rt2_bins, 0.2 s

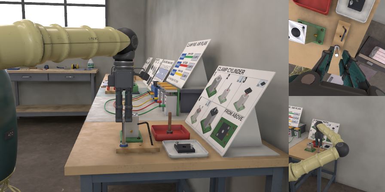R 673 -125 119, 0 0 -100, 21 -98 0, 26. Camera 810 -923 315, -9 98 -16, 100 9 1

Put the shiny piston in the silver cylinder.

0 127 128 117 128 128 128 196
